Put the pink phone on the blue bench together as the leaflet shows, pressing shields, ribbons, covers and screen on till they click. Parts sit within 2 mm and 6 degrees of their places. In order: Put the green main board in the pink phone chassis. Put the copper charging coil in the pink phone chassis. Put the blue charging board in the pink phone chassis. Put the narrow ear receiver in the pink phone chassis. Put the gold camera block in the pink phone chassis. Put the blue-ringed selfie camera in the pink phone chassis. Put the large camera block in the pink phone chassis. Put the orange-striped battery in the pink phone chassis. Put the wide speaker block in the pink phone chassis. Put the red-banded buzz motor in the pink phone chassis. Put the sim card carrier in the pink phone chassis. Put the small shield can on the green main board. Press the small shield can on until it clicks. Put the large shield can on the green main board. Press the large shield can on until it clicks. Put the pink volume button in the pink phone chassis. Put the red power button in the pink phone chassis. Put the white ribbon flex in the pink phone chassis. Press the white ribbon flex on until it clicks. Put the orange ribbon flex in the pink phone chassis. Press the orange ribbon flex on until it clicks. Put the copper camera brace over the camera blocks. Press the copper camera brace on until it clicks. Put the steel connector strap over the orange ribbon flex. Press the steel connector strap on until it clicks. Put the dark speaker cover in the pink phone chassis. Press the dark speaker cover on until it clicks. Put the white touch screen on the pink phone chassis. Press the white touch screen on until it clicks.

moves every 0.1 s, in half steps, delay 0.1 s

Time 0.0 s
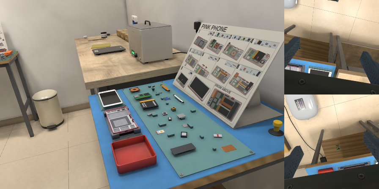C524 R389527370499600500471500596110e380485297 L366514432499600499470500595110e310481479

hold
B503500500
B510501500
B520503501
B530504501
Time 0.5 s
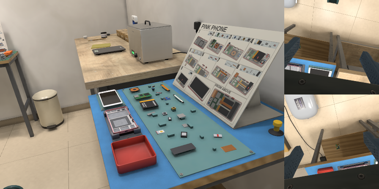C524 R392526371499600500471500596110e381485297 L368513433499600500470500595110e312481479

B540505501
B548506501
B554506501
B558507502
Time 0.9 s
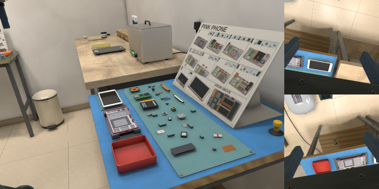C524 R409527379499600500470500595110e397485305 L385514441499600500470500595110e327481486

B563508502
B566508502
B566508502
B564508502
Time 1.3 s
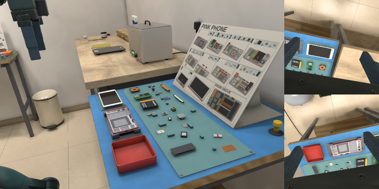C524 R435527391499600500470500595110e422485316 L411514454499600499469500595110e351481498

B563508502
B560507501
B555506501
B547506501
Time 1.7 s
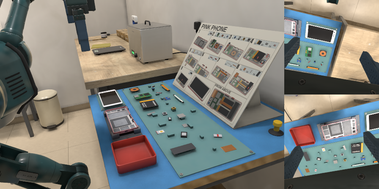C524 R460527403499600500469500595110e449485329 L436514465499600499469500595110e377481510

B539505501
B531504501
B521503501
B512501501
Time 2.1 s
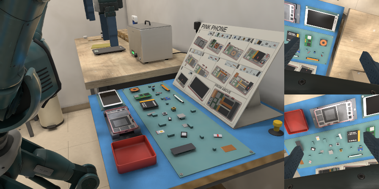C524 R475527411499600500469500595110e465485337 L451514473499600499469500595110e393481517

hold
hold
hold
hold
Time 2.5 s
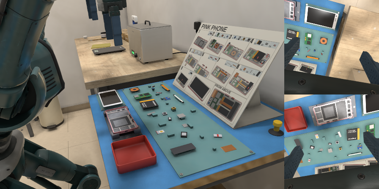C524 R477527411499600500469500595110e468485338 L452513473499600499468500595110e395481519

hold
hold
hold
R512502498500502500460 L512502496500500500460
R528504494500504500460 L526508492500500500460
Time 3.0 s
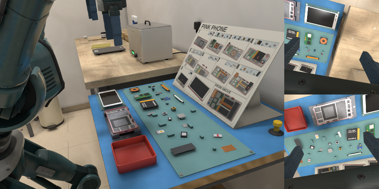C524 R477527411499600500469500595110e468485338 L452514473499600499468500595110e395481518

R550516487500506500460 L542522488500500500460
R568528483500508500460 L554540485500500500460
R578544481500510500460e520526492 L560558483500500500460e544504486
R584558479500510498460e522528492 L560572481e546506486
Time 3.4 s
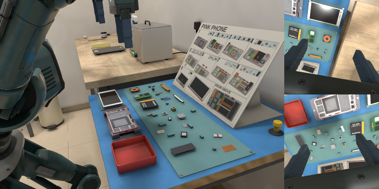C524 R487530409499600500473500596079e472489337 L460518471499600500468500595078e403481516

R582566479500510498460e526532492 L554578483e548512492
R578572481500510500463e526534496 L552582485e548516494
R572576483500510500500 L548586486500500498500e548520492
R568580483500510498500 L544588488e548522492
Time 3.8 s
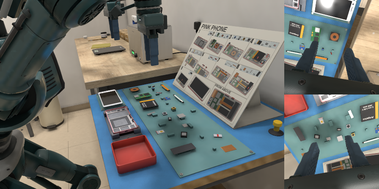C524 R507546404499600500481500598039e478497335 L474538466499600499468500595047e416484513

R562582483500510498500 L542588488e548524492
R562586483500510498500 L540592488e550526489
R560588485500510498500 L538592490e548528488
R554588487500510498500 L536590490
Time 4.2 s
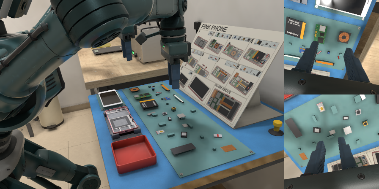C524 R519562401499600500488500599024e483504336 L482555464499600500468500595047e424488511

R546582490500508500500 L534592490
R538568492500508500500 L532590492
R526546494500506498500 L528582492502500498500
R512528496500504498500 L522568494e532526484
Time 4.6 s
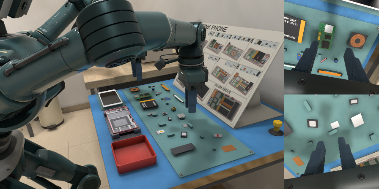C524 R530580399499600500495500600024e488512338 L490576462499600499468500595047e435497509

R506512498 L514548496e520516488
L508528498
L502512500
hold
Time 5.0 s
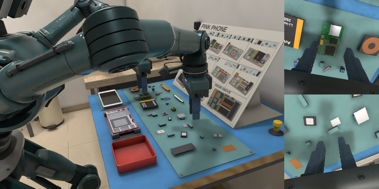C524 R532584398500600500497500600024e489514338 L493587461500600500468500595047e441501506

hold
hold
L500510496498500500500
L498520492
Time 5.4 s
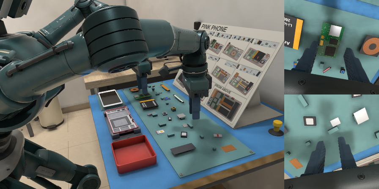C524 R532584398500600500497500600024e489514338 L493588460500600500468500595047e441502506

L496520494
L498514496500498500500
L500512498
L500508500
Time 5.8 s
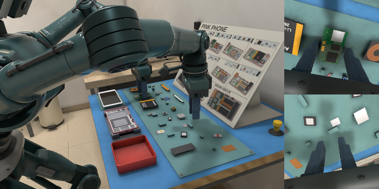C524 R532584398500600500497500600024e489514338 L493592459500600499467501594047e442503505

L500504500
hold
L500500500500500500496
hold
L500500500500500500496
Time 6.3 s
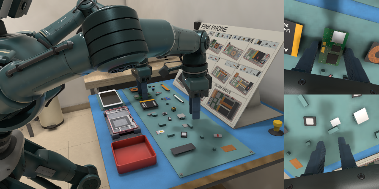C524 R532584398500600500497500600024e489514338 L493592459500600499467501594047e443504505

L500500500500500500496
hold
L500500500500500500496
hold
L500500500500500500496
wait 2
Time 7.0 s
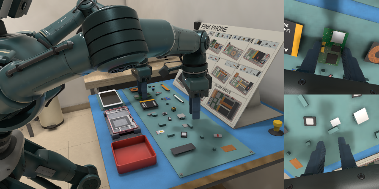C524 R532584398500600500497500600024e489514338 L493592459500600499467501594039e443504505

L500482500500500500505
L498464498
L492460486
L484466468
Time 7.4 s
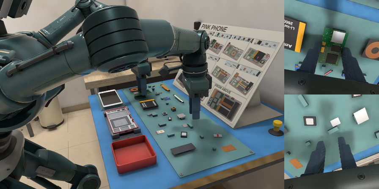C524 R532584398500600500497500600024e489514338 L492587459500600499467501594039e441502506

L471474444e498472472
L461480426e500470460
L457488418498502500500e504476454
L457496416
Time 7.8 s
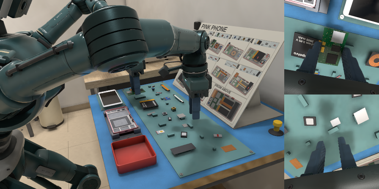C524 R532584398500600500497500600024e489514338 L485582446500600499467501594039e441497500

L457504416
L457510418
L461516428500502500500
L469520440
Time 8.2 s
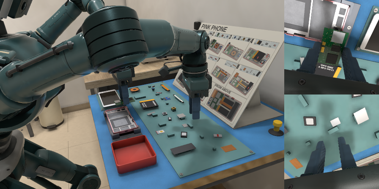C524 R532584398500600500497500600024e489514338 L476583428500600499468501595039e443494489

L480516460
L488512476e504498476
L494506490
hold
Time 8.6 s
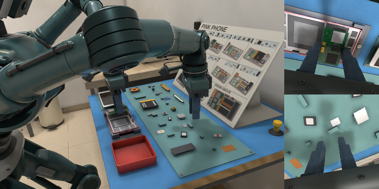C524 R532584398500600500497500600024e489514338 L471587420500600499468501595039e445494480

hold
L500508502
L498516502500500502500
L496516502
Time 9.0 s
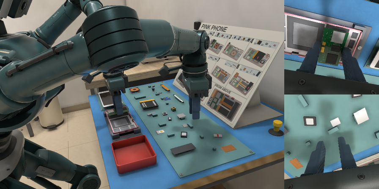C524 R532584398500600500497500600024e489514338 L471588420500600499468501595039e445494480

L498512502
L498508502
hold
L500502500
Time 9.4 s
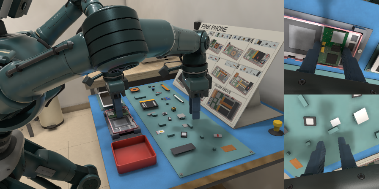C524 R532584398500600500497500600024e489514338 L471590420499600499468501595039e446495480

hold
hold
hold
L500500500500500500510
L500500500500500500505
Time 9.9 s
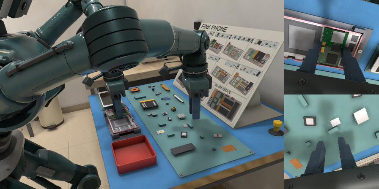C524 R532584398500600500497500600024e489514338 L471591420499600499468501595039e446495480

hold
hold
L500496500
L500492500
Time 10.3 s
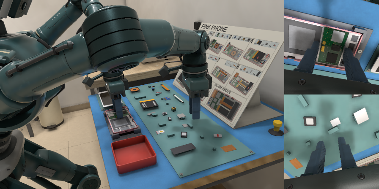C524 R532584398500600500497500600024e489514338 L471591420499600499468501595044e446495480

L500488500
L500486500
L500488500
hold
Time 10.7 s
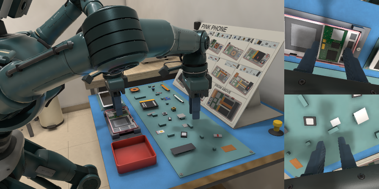C524 R532584398500600500497500600024e489514338 L471588420499600499468501595044e445494480

hold
hold
L502496510500502500505
L506492524
L510488544500500500500
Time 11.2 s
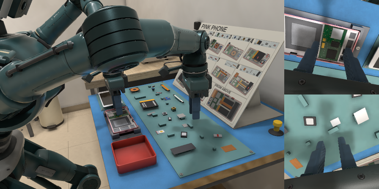C524 R532584398500600500497500600024e489514338 L471587421499600499469501595044e445494482

L513484560e480492548
L515484576e475492558
L517486586e473498566
L519490590e473504566
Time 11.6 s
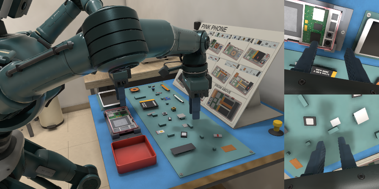C524 R532584398500600500497500600024e489514338 L474584434499600499469501595049e441493492

L519494590
L519500592
L519506590
L519510590
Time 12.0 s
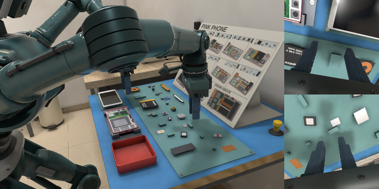C524 R532584398500600500497500600024e489514338 L479583456499600498469501595049e433496510

L519514588
L517518578e482536548
L513520564e488542544
R500500500 L508516542e492534532
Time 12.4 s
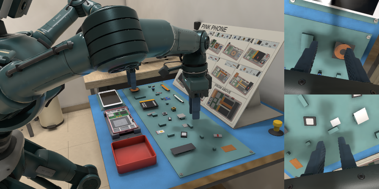C524 R532584398500600500497500600024e489514338 L483585472499600498469501595049e430501519

L506510524e496522520
Le498512510
hold
L500500500
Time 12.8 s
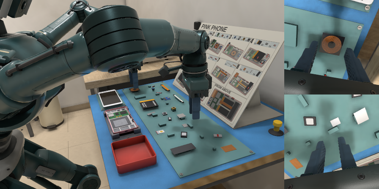C524 R532584398500600500497500600024e489514338 L484588479500600499469501595049e429507524

hold
hold
L500510500
L500518500
L500518500
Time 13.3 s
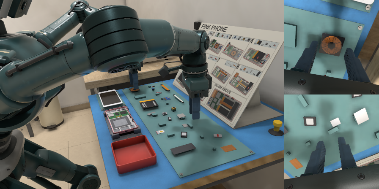C524 R532584398500600500497500600024e489514338 L484589479500600499469501595049e429507524

L500514500
L500510500
L500508500
hold
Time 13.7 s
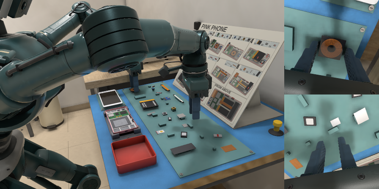C524 R532584398500600500497500600024e489514338 L484592479500600499469501595049e430509524

hold
L500500500500500500497
hold
L500500500500500500497
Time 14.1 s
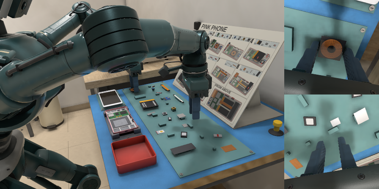C524 R532584398500600500497500600024e489514338 L484593479500600499469501595046e430509524

hold
L500500500500500500497
hold
L500500500500500500497
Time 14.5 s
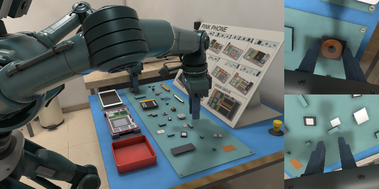C524 R532584398500600500497500600024e489514338 L484593479500600499469501595041e430509524

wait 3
L500482500
L500464496
L498462480
L496470458
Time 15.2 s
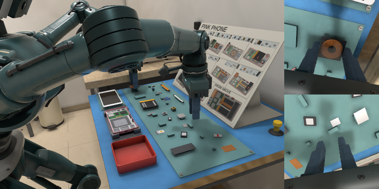C524 R532584398500600500497500600024e489514338 L484588478500600499469501595041e429507524

L491474430e522474462
L489478408e529472450
L487486398e535476442
L487492398e537482438
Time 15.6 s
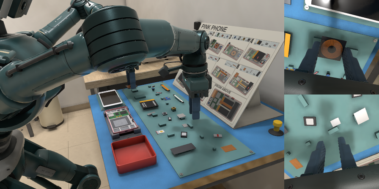C524 R532584398500600500497500600024e489514338 L481582459499600499469501595041e435501513

L487496398e537486436
L487498396e537490430
L487502398e535494426
L487506398e531496422
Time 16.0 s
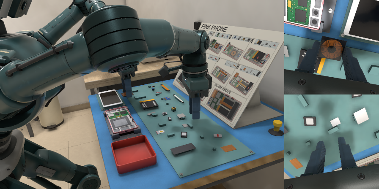C524 R532584398500600500497500600024e489514338 L478582439499600499469500595041e441499502

L487510398
L487514400
L489516412
L489516424
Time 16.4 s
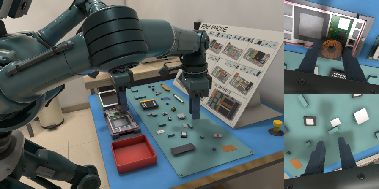C524 R532584398500600500497500600024e489514338 L475584417499600499469500595041e448499484

L493514450
L496510472
L498504488
L500500496
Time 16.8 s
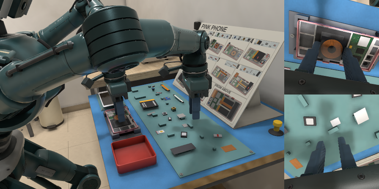C524 R532584398500600500497500600024e489514338 L473587407499600499469500595041e451502474

hold
hold
L500508500
L500516500500498500500
L500516500
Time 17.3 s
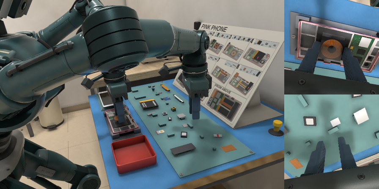C524 R532584398500600500497500600024e489514338 L474588407499600499469501595041e451502473

L500512500e500500490
L500508500502500500500
hold
hold
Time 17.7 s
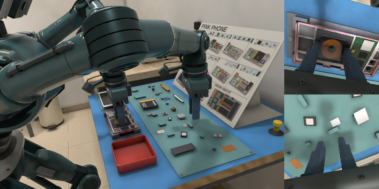C524 R532584398500600500497500600024e489514338 L474590407499600500468500595041e451503472

hold
L500500500500500500505
hold
hold
hold
